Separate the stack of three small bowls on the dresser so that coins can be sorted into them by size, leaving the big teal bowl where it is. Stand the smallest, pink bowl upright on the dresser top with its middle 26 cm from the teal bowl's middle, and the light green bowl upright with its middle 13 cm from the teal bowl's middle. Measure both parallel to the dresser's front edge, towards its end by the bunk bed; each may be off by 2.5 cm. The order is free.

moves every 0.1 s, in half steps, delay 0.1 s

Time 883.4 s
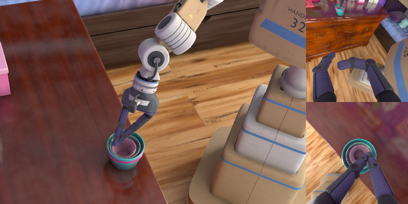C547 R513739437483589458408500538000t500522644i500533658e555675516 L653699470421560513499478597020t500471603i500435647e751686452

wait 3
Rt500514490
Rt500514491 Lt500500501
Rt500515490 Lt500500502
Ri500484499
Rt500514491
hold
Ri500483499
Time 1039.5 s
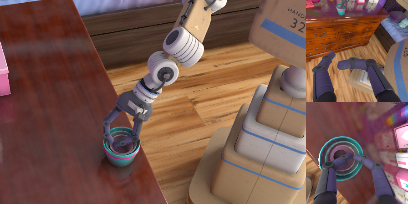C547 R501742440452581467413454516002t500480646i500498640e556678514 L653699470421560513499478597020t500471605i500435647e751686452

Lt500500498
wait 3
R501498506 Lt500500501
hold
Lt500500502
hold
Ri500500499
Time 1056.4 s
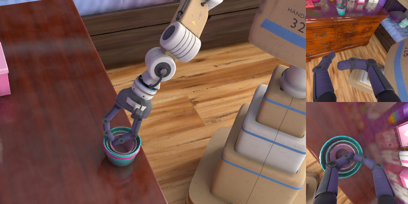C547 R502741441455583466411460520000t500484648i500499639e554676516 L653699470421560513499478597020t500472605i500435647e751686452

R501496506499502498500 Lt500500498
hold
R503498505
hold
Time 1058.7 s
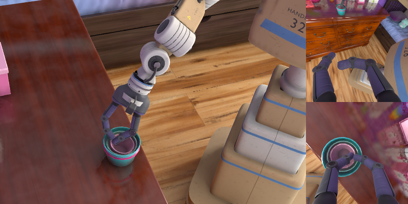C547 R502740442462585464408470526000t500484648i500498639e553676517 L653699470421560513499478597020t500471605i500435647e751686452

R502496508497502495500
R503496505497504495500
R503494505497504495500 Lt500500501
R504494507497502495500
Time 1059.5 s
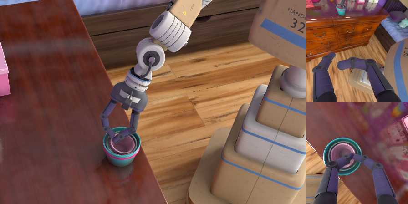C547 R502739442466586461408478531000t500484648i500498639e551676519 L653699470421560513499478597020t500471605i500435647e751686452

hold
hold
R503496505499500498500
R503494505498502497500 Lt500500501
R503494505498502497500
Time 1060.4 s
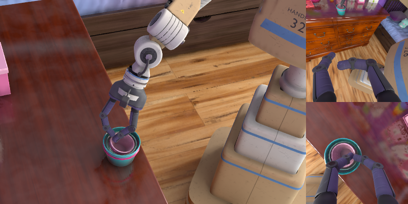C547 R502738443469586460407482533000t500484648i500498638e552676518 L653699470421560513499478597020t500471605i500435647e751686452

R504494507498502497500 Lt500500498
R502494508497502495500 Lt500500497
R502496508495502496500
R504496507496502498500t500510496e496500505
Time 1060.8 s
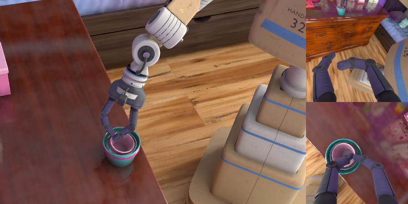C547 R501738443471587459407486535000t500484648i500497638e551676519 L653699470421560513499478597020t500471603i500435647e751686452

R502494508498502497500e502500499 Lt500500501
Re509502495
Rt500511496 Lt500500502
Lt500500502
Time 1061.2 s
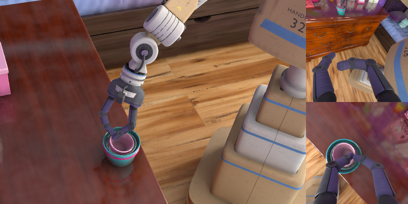C547 R501737443472587459407488536000t500485648i500497638e550675520 L653699470421560513499478597020t500471604i500435647e751686452

hold
hold
R503496505499502498500
R503496505498502497500 Lt500500498
R504494507
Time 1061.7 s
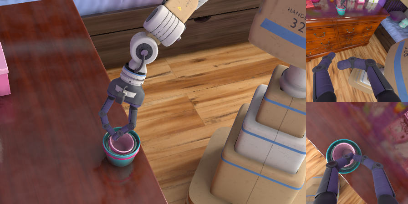C547 R502737443473587459408489537000t500485648i500498638e551675519 L653699470421560513499478597020t500471605i500435647e751686452

R504494507496500498500
R502494508496502498500
R501494506498502497500
R503494505498502497500 Lt500500501
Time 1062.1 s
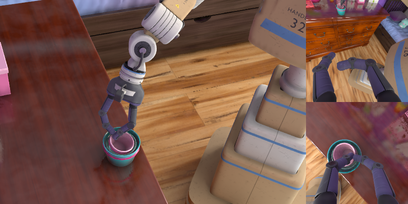C547 R501736443474587457408491538000t500485648i500498638e550675520 L653699470421560513499478597020t500471603i500435647e751686452

R505494504498500497500 Lt500500502
R504494507498500497500
R504494507498502497500
R502494508496502498500
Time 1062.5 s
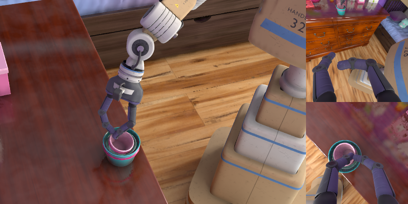C547 R502736443477587456408494538000t500485648i500498638e550675520 L653699470421560513499478597020t500471605i500435647e751686452

R504494507496502498500 Lt500500498
R504494507497502495500
R503494505
R503496505499500498500
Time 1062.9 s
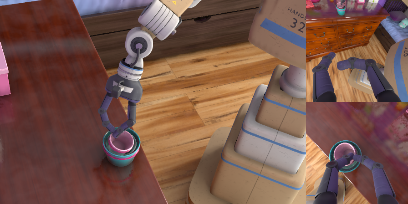C547 R501735443478587455408498540000t500485648i500498638e549675521 L653699470421560513499478597020t500471604i500435647e751686452

Lt500500501
hold
Lt500500502
Lt500500501
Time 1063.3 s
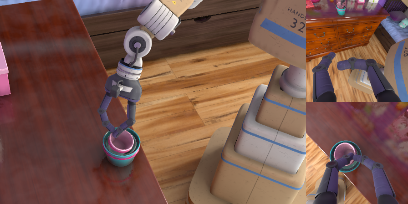C547 R501735443479587455408498540000t500485648i500497638e549675521 L653699470421560513499478597020t500471605i500435647e751686452

R504496507497500499500
R504494507496502498500 Lt500500498
R503494505497502495500
R503494505497500495500
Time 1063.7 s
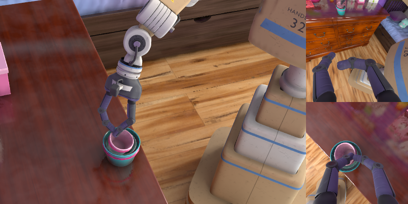C547 R501734443480586454409501540000t500485648i500497638e548674522 L653699470421560513499478597020t500471604i500435647e751686452

R503492505497500495500
R504492507495502496500e492500507 Lt500500501
R504494507496502498500e490496511
R502494508498500497500e496496505 Lt500500502
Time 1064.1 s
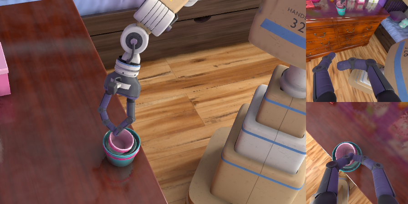C547 R501733443482586452409504541000t500485648i500497638e546674524 L653699470421560513499478597020t500471604i500435647e751686452

R503494505497500495500 Lt500500501
R503494505495502496500
R503492505496502498500
R501492506498500497500 Lt500500498
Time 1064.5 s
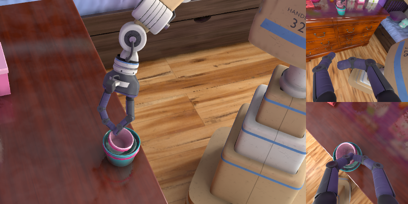C547 R501733444485585450409508542000t500485648i500497638e545673526 L653699470421560513499478597020t500471605i500435647e751686452

R503494505497500495500 Lt500501498
R505494504
R504494507498502497500
R504492507496502498500
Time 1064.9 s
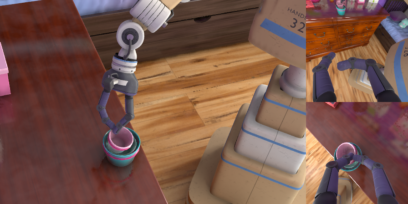C547 R501732444487585449410511542000t500485648i500497638e545673526 L653699470421560513499478597021t500472603i500435647e751686452

R503492505496502498500 Lt500499501
R503494505498502497500
Lt500499502
Lt500500501
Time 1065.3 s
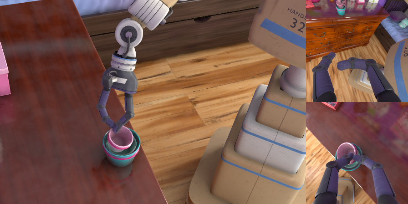C547 R501731444488584448411514543000t500485648i500497638e544673526 L653699470421560513499478597020t500471605i500435647e751686452

Lt500501498
hold
R503496505
R503492505496500498500
R503488505495500496500
R504484507497500495500 Lt500500501
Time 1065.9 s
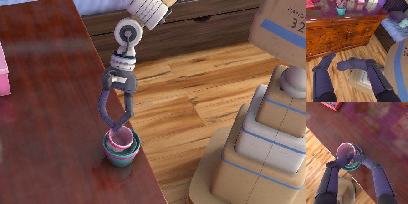C547 R501730444489584446411516542000t500485648i500497638e543672527 L653699470421560513499478597021t500472602i500435647e751686452

R503484505497500495500
R505484504495500496500 Lt500499502
R505484504 Lt500499502
R504482507
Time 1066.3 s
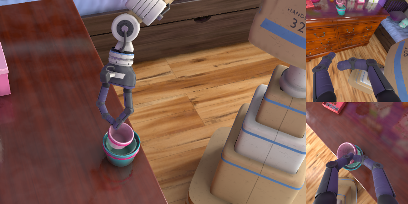C547 R501727444492583444411519542000t500485648i500497638e543672528 L653699470421560513499478597020t500471605i500435647e751686452

R504482507499500498500
R505482504 Lt500501498
R505484504497500499500 Lt500501497
R502490511
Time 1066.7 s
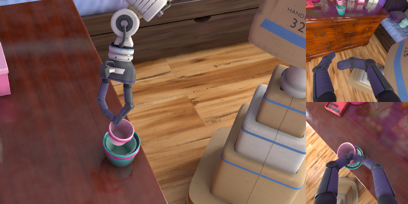C547 R501724444492582443412521542000t500485648i500497638e544670527 L653699469421560513499478597020t500472603i500435647e751686452

R498496520499502498500
R497498525
R497498530500502500500 Lt500500501
R494496534500504500500 Lt500500502
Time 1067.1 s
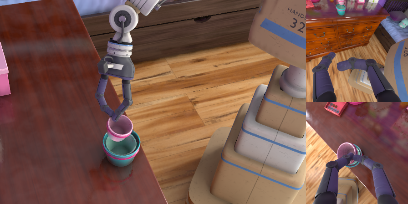C547 R500724448492582443412521543000t500485648i500497638e540669533 L653699470421560513499478597020t500472602i500435647e751686452

R492496537500504500500 Lt500499502
R491496543500504500500 Lt500499502
R490498546
R489498548500504500500
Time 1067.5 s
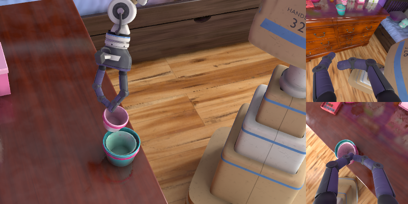C547 R497724456490582443413521546000t500485648i500497638e534669543 L653699470421560513499478597020t500471605i500435647e751686452

R489496548500504500500 Lt500501498
R487498552500504500500 Lt500501497
R487500552499506498500
R485504553501506497500
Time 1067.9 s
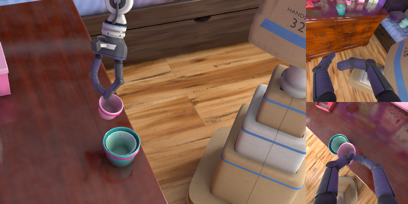C547 R493724467488582444415521549000t500485648i500497638e529670555 L653699470421560513499478597020t500472602i500435647e751686452

R485510553502504499500 Lt500500501
R485516553500504500500
R485522553500506500500 Lt500500502
R485526553500506500500
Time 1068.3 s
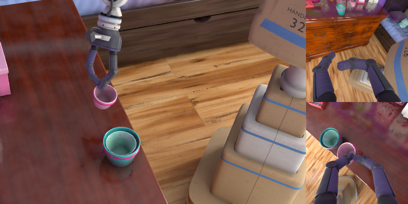C547 R489728479486582444418521552000t500485648i500497638e526673566 L653699470421560513499478597020t500472604i500435647e751686452

R488528549500504500500
R488528549500504500500 Lt500499501
R488526549500504500500 Lt500500498
R488522547500504500500
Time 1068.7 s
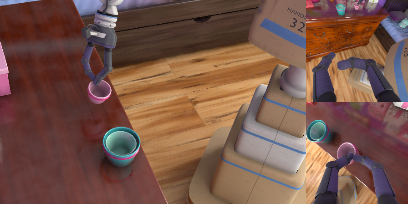C547 R485735489484582445419521555000t500485648i500497638e524678575 L653699470421560513499478597020t500471605i500435647e751686452

R489518544502504499500
R489514539500504500500
R491510536500504500500 Lt500500501
R493504532500504500500
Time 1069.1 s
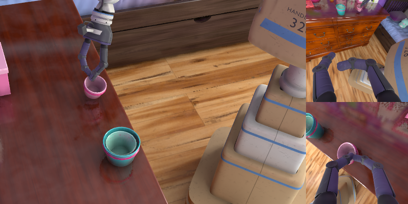C547 R482739498482582446421521558000t500485648i500497638e524682582 L653699470421561513499478597020t500472603i500435647e751686452

R494500529 Lt500500502
R497500523500502500500
R499498517
hold
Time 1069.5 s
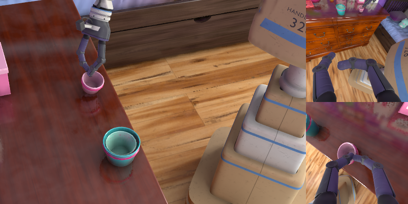C547 R480740503481582446422521559000t500485648i500497638e524683586 L653699470421561513499478597020t500472605i500435647e751686452

Lt500500498
hold
R502496503
R501496502
R500496500
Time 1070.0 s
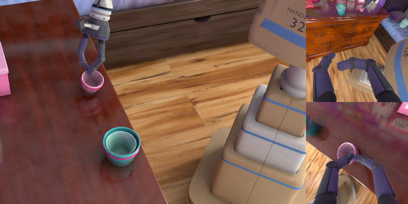C547 R480740503481582446422521559000t500485648i500497638e524683586 L653699470421561513499478597020t500472603i500435647e751686452

R501498497 Lt500500501
R500502500 Lt500500502
R499506503496502498500
R500508504494502494500
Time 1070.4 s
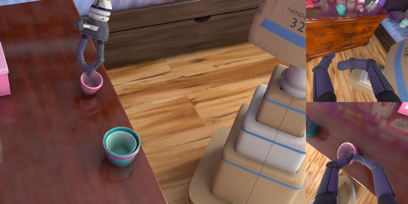C547 R479741503482582446422522559000t500485648i500497638e524684586 L653699470421561513499478597020t500472604i500435647e751686452

R499508505493500492500
R499506505490500492500 Lt500500499
R499506505490500492500 Lt500500498
R499504505490500492500
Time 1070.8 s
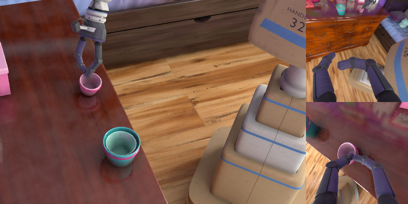C547 R479744503486580441424530558000t500485648i500497638e524685587 L653699470421561513499478597020t500472604i500435647e751686452

R499502505490500492500
R499502505492500491500 Lt500500501
R499500505493500492500
R502500503495500496500 Lt500500502
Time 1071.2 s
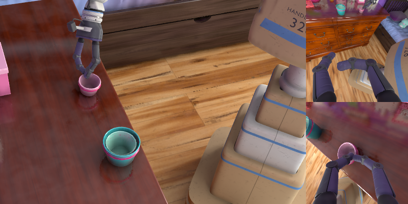C547 R478745504492577436426538556000t500485648i500497638e524686587 L653699470421561513499478597020t500472603i500435647e751686452

hold
hold
Lt500500498
hold
hold
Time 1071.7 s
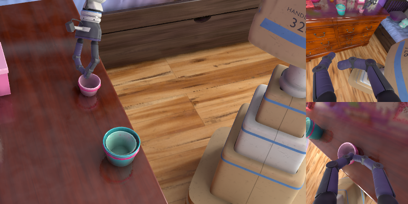C547 R478746504493576435427540555000t500485648i500497638e524686588 L653699470421561513499478597020t500472603i500435647e751686452

hold
Lt500500501
R503494498
Lt500500502
R502494499
hold
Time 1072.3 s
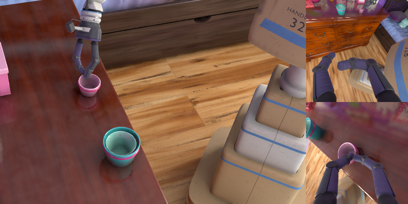C547 R478745504493576435427540555000t500485648i500497638e524686587 L653699470421561513499478597020t500472605i500435647e751686452

hold
R504498502 Lt500500498
R504500502 Lt500500497
hold
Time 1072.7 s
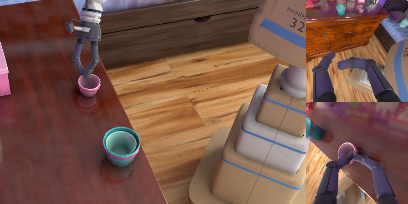C547 R478746504492576435427540555000t500485648i500497638e524686587 L653699470421561513499478597020t500472604i500435647e751686452

hold
Lt500500501
hold
Rt500497499i500505504 Lt500500502
Ri500508505
Rt500497499i500510505 Lt500500502
